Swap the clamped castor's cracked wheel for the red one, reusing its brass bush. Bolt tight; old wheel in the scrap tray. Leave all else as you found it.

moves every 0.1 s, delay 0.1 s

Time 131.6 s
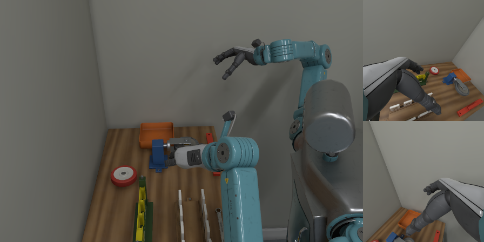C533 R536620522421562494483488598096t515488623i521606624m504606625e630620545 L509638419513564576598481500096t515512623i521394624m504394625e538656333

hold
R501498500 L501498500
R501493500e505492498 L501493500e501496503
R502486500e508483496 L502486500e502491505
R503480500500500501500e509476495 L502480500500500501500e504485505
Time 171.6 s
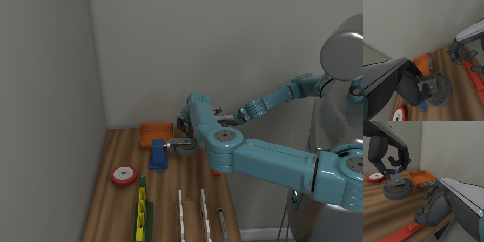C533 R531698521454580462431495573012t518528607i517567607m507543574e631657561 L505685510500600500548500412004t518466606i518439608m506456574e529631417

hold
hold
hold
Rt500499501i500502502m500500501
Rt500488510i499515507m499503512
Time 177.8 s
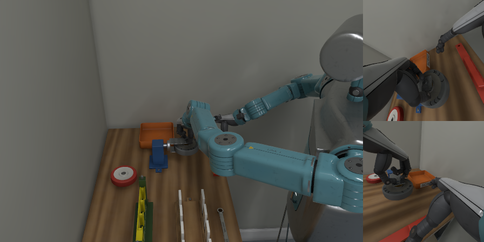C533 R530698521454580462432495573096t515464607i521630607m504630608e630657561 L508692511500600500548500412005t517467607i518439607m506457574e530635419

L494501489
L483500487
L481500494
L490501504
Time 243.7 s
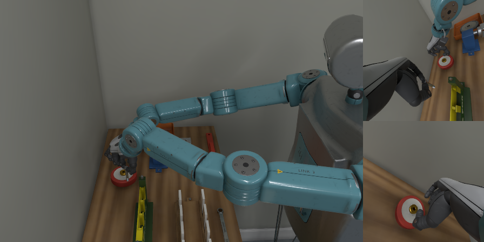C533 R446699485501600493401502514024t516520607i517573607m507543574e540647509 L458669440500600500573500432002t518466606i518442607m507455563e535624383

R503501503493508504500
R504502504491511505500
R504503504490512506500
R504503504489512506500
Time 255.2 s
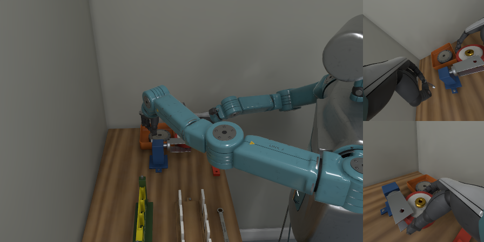C533 R506696522449576461441502581094t514490624i521599625m504599625e612669549 L473669491500600500547500412002t518466606i518442607m507455563e528624413

R500501490
R500500489
R500500489
R500500488t503529504m500488500
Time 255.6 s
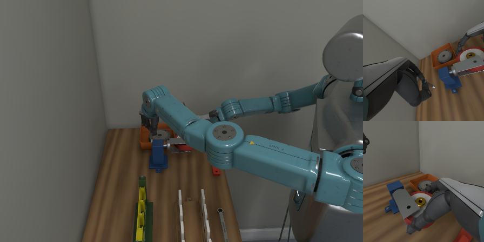C533 R506696517449577461441502580094t514490624i521599625m504600625e611670547 L473669491500600500547500412002t518466606i518442607m507455563e528624413

R500500488
R500500489
R500500490e496501498
R500499491
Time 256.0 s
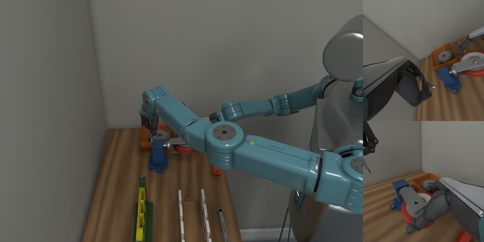C533 R506696513449577461441502580094t515490624i521599625m504600625e609672546 L473669491500600500547500412002t518466606i518442607m507455563e528624413

R500499494
hold
hold
hold
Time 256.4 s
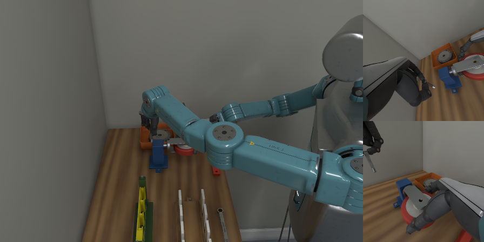C533 R506696511449577460441502580094t516490624i521599625m504599625e609672545 L473669491500600500547500412002t518466606i518442607m507455563e528624413

hold
Rt500523504i499485502m500490501
Rt500519504i500487502m500492501
Rt500516504i500489502
Rt500515503i500490501m500493500
Rt500514503i500491501m500494500
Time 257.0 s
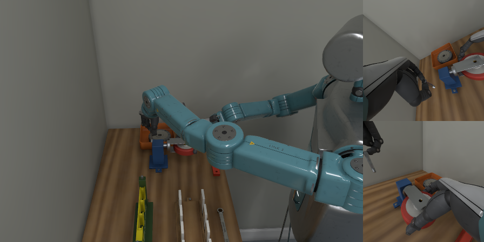C533 R506696511449577460441502580096t516489623i521599625m504599626e609672545 L473669491500600500547500412002t518466606i518442607m507455563e528624413

Rt500513504i500492501
Rt500513504i500494501m500495500
R501500501t500512504
R502500501
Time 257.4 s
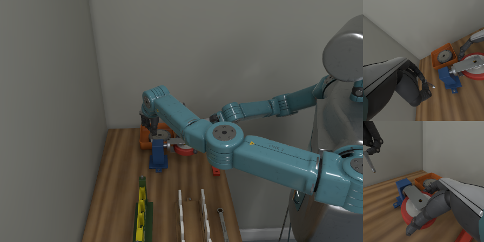C533 R506696511449577460441502580096t516488623i521599625m504600625e609672545 L473669491500600500547500412002t518466606i518442607m507455563e528624413

hold
Rt500511503m500495501
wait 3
R500501500t500505501i500497500m500497500
Rt499500500i499500500m500500499
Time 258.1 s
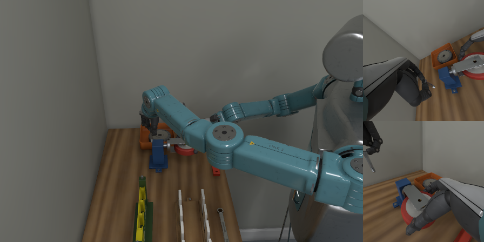C533 R507696511449577461441502580096t515488623i521599625m504600626e609672545 L473669491500600500547500412002t518466606i518442607m507455563e528624413

R500500500t500499500i500501500m500501500
Rt500499499i500502500m500502500
Rt500499499i500502500m500503500
Rt500497499i500503500m500503500
Rt500492496i500510496m500509497
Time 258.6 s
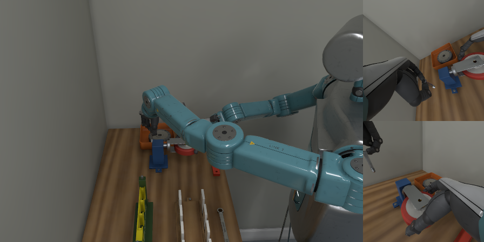C533 R507696511449577460441502580096t515487622i521602624m504602625e609672545 L473669491500600500547500412002t518466606i518442607m507455563e528624413

Rt499491495i500512495m500512496
Rt500495496m500510496
Rt500499499i500504498
Rt502501500
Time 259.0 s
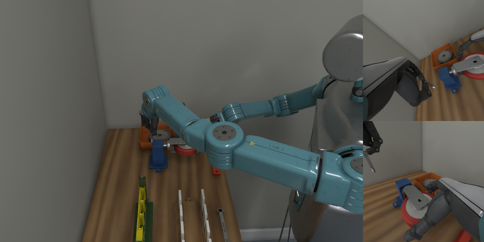C533 R507696511449576460441502580096t515478618i521614620m504614621e609672545 L473669491500600500547500412002t518466606i518442607m507455563e528624413

hold
Rt501500500
Rt499500500
hold
R502497501
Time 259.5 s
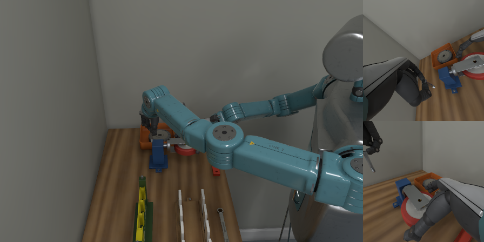C533 R507696511449576460441502580096t516480618i521614619m504615621e609672545 L473669491500600500547500412002t518466606i518442607m507455563e528624413

R505492504
R508487506
R509482507
R512478509
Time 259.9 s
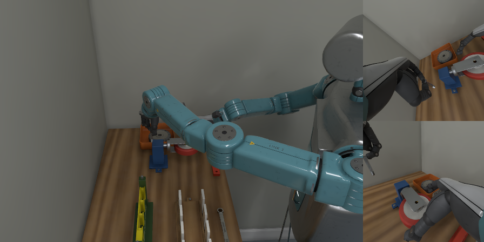C533 R510691513449576461441502581096t516480618i521614619m504615621e611670548 L473669491500600500547500412002t518466606i518442607m507455563e528624413

R516477510500501499500
R525488508500502498500 L506497503500499500500
R535506505501503497500e526493512 L515493509500498500500
R540519503501504497500e531496510 L527493516500498500500
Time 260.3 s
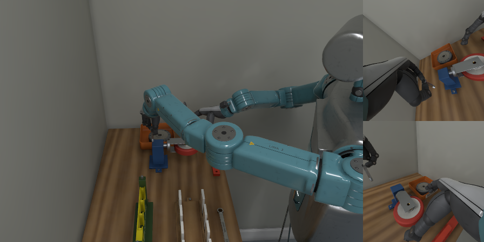C533 R520687517450578463443503582096t516480618i521614619m504615621e619666553 L476668493500600500548500413002t518466606i518442607m507455563e527624412

R538523502501504497500e530498507 L537499522
R530521503501503497500 L543507525500499500500
R521514503501502498500 L544513527
R512507502 L541518525
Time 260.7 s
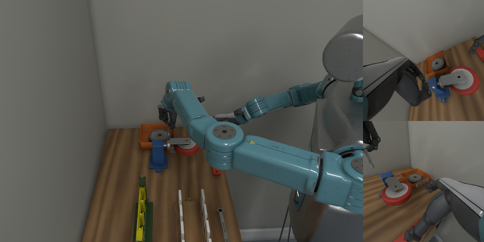C533 R533695518451580466447504585096t516480618i521614619m504615621e629665556 L493670503499600500550500413002t518466606i518442607m507455563e528624413

R505502501500500499500 L535520521500500499500
L525519515
R499500500 L515514509500501499500
L508509504
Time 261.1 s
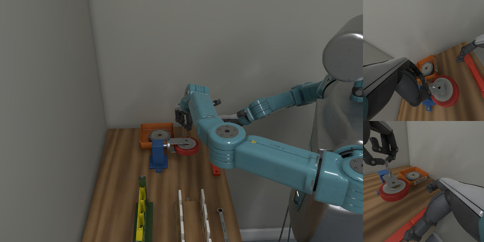C533 R535696518451581466447504585096t516480618i521614619m504615621e630664556 L505677510500600500550500413002t518466606i518442607m507455563e530628417

R500500500
hold
L499500500
hold
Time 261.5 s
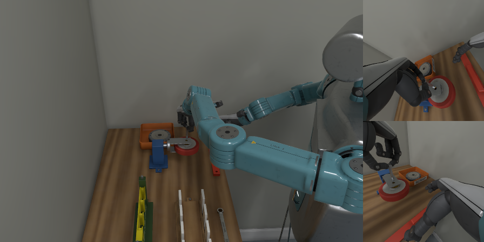C533 R535696518451581466447504585096t516480618i521614619m504615621e630664556 L505678510500600500549500413002t518466606i518442607m507455563e530628418

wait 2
Rm500498500
Rt499501501i498498501m500480501
Rt500504503i496495503m500451491
Rt500508505i495492504m501439469
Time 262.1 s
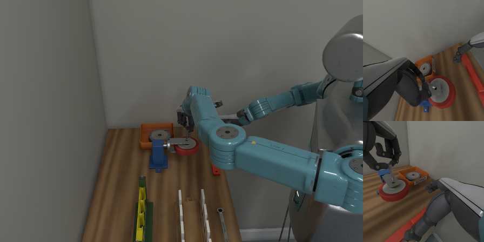C533 R535696518451581466447504585096t515480619i520613620m504602621e630664556 L505678510500600500549500413002t518466606i518442607m507455563e530629418

Ri496493503m502453456
Rm502478465
Rm501494486
Rm500498494
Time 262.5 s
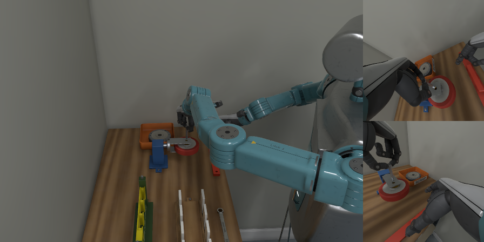C533 R535696518451581466447504585073t515487623i515606623m506545578e630664556 L505678510500600500549500413002t518466606i518442607m507455563e530629418

Rm500499497
hold
hold
hold
hold
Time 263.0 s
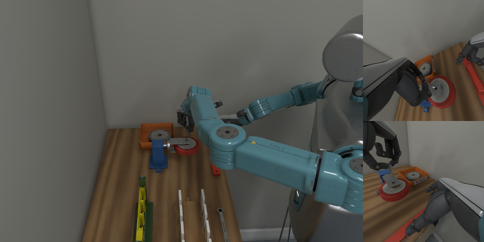C533 R535696518451581466447504585072t515488623i515606623m506543574e630664556 L505678510500600500549500413002t518466606i518442607m507455563e530629418

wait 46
L500501500500500501500
L501503500499500502500
L501504500
L501504500
L500504500
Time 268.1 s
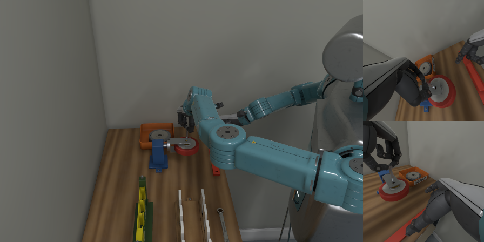C533 R535696518451581466447504585072t515488623i515606623m506543574e630664556 L506680510499600499549500413002t518466606i518442607m507455563e531629418

L499503500
L500503500
L500503500
hold
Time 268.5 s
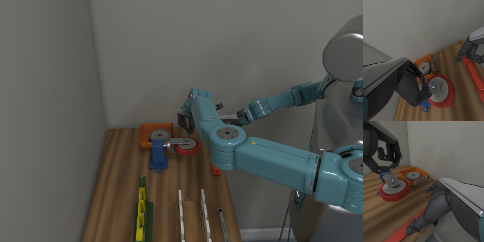C533 R535696518451581466447504585072t515488623i515606623m506543574e630664556 L506681510499600499549500413002t518466606i518442607m507455563e531630418

L500501499
hold
hold
hold
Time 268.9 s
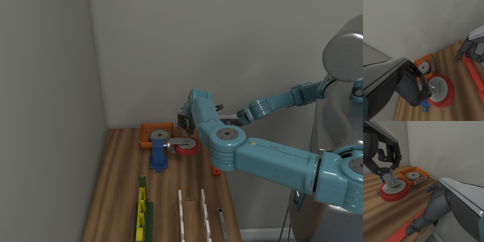C533 R535696518451581466447504585072t515488623i515606623m506543574e630664556 L506681510499600499549500413002t518466606i518442607m507455563e530630418

hold
L500501500e500496501
L500502500
L500503501
L500504501
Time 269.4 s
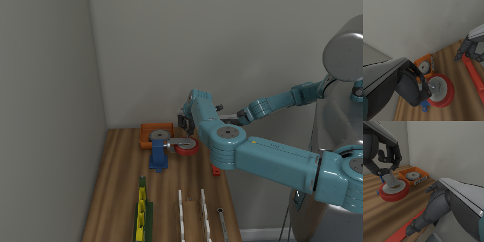C533 R535696518451581466447504585072t515488623i515606623m506543574e630664556 L506682510499600499549500413002t518466606i518442607m507455563e531629418

L500505500500500501500
L500505500
L500505500
L500506500
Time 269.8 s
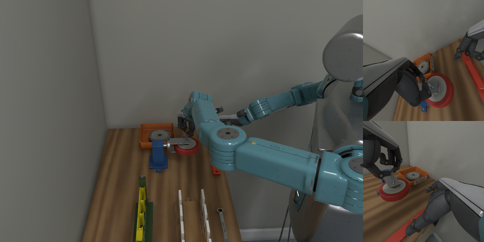C533 R535696518451581466447504585072t515488623i515606623m506543574e630664556 L505684510498600499549500413002t518466606i518442607m507455563e531630418

L500506500
L500505500
L500505500
L500505500
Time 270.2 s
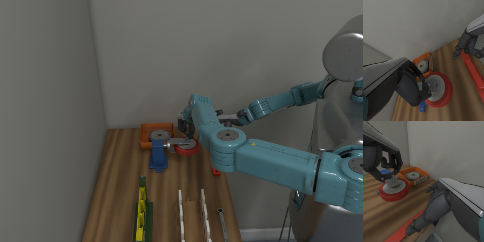C533 R535696518451581466447504585072t515488623i515606623m506543574e630664556 L505687510498600499549500413002t518466606i518442607m507455563e531632418

L500506500
L500506500
L500506500
L501505500
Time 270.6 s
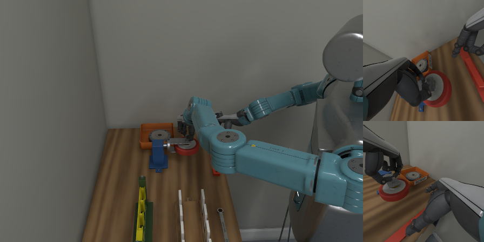C533 R535696518451581466447504585072t515488623i515606623m506543574e630664556 L505689510498600499549500413002t518466606i518442607m507455563e531633418

L501505500
L500504500
L500504500
L500504501
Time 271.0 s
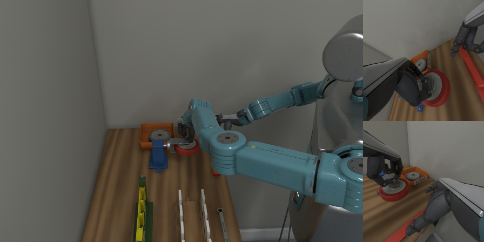C533 R535696518451581466447504585072t515488623i515606623m506543574e630664556 L505691510498600499549500413002t518466606i518442607m507455563e531634418

L500503501
L500502500
hold
hold
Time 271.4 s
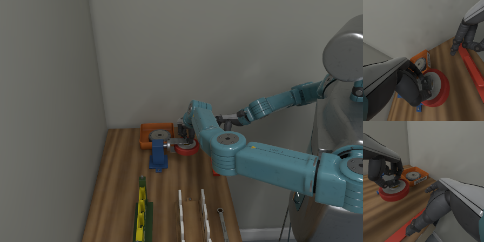C533 R535696518451581466447504585072t515488623i515606623m506543574e630664556 L505692510498600499549500413003t518467606i518442607m507455563e532635418

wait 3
Lt501496499i501504498
Lt500498499i500502499
Lt500501500i500499500
Lt500501500
Li500499500
hold
hold
L498499499500500499500
L495499497501500498500
L493499496t500500499
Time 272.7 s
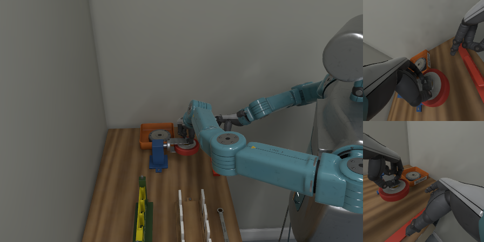C533 R535696518451581466447504585072t515488623i515606623m506543574e630664556 L505692510499600499549500413005t518468607i518441607m507455563e531635418

L494499496
L498500496
L503500497t500499500i500499500m500501505
L512500503m500501506
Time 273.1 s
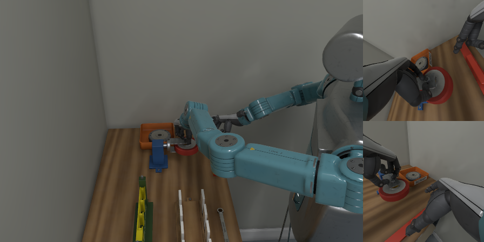C533 R535696518451581466447504585072t515488623i515606623m506543574e630664556 L503692508500600500549500413004t518467606i518441607m507455563e530635416

L518500509m500500506
L513500513m500500504
L501500511
L487500501t499500501m500500503
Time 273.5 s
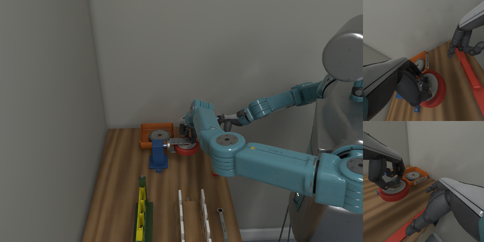C533 R535696518451581466447504585072t515488623i515606623m506543574e630664556 L508692512500600500549500413004t518467606i518439608m507456570e533635420

L481500491
L487500486m499500502
L495501487t496498499
L511501499e496496496
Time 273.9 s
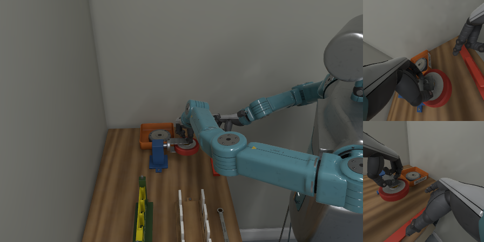C533 R535696518451581466447504585072t515488623i515606623m506543574e630664556 L503691509499600500549500413005t518468607i518440608m506456573e530635416

L519500509t500500499m500500501
L514500514
L501500511
L486500500
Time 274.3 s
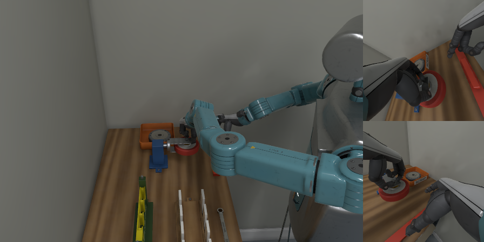C533 R535696518451581466447504585072t515488623i515606623m506543574e630664556 L508692512500600500549500413004t517467606i518439608m506457574e533635420

L481501491
L487500487t499499500
L495501487t496498500
L510502499
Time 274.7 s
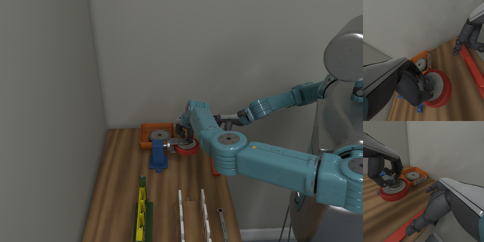C533 R535695518451581466447504585072t515488623i515606623m506543574e630664556 L503691509499600500549500413005t518468606i518439608m506457574e530635416

L519500509
L514499513
L501500510t501500500
L486500500
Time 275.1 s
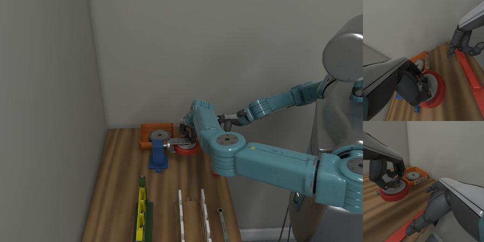C533 R535696518451581466447504585072t515488623i515606623m506543574e630664556 L508692512500600500549500413004t517467606i518439608m506457574e533635420

L481500491
L486500487t499500500
L495501488t496498499
L511501499t498498499e497496496
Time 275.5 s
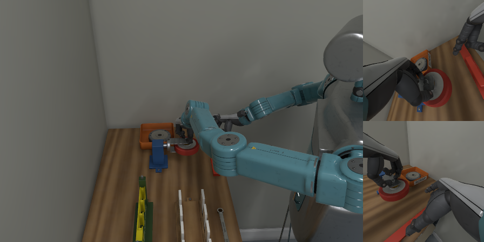C533 R535696518451581466447504585072t515488623i515606623m506543574e630664556 L503692509500600500549500413005t518468607i518439608m506457574e531635416

L520500509
L514499513
L501500510
L486500501
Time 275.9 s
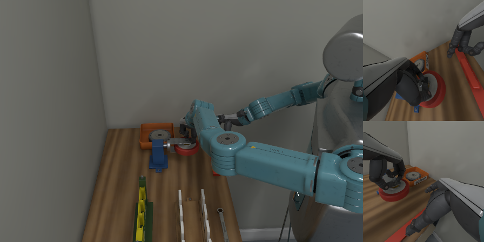C533 R535696518451581466447504585072t515488623i515606623m506543574e631664556 L508692512500600500549500413004t517467606i518439608m506457574e533635420

L481501492
L486500487t499500500
L494501487
L510501498t498498499
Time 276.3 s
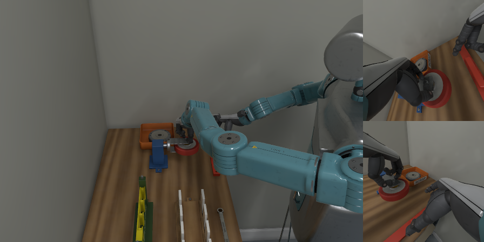C533 R535696518451581466447504585072t515488623i515606623m506543574e631664556 L503691509499600500549500413005t518468607i518439608m506457574e531635417

L519500508t500499500
L514499513
L501500511
L487500501
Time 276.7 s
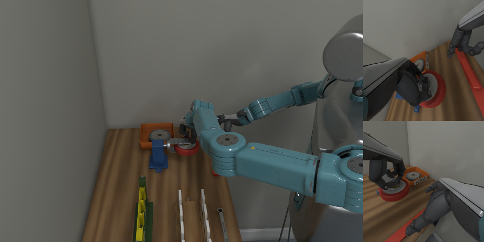C533 R535696518451581466447504585072t515488623i515606623m506543574e631664556 L508692512500600500549500413004t518467606i518439608m506457574e533635420

L481500491
L486500486
L495501487t496498499e491497487
L511501499e496496496
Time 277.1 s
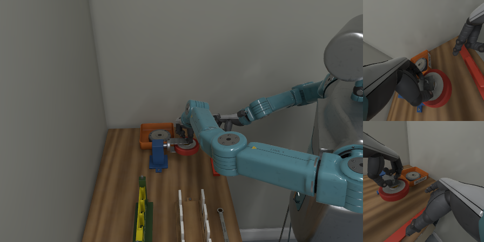C533 R535696518451581466447504585072t515488623i515606623m506543574e631664556 L503692509500600500549500413005t518468607i518439608m506457574e531635416

L519500509
L514500513t501500500
L501501510t501500500
L486501500
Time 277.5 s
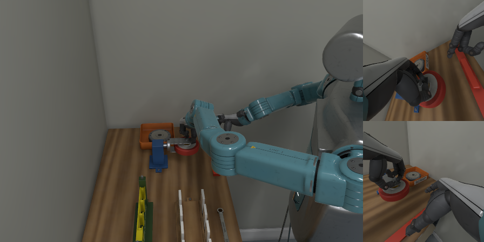C533 R535696518451581466447504585072t515488623i515606623m506543574e630664556 L508692512500600500549500413004t517467606i518439608m506457574e533635420

L481500491
L487499487
L496500488t497497499
L511501499
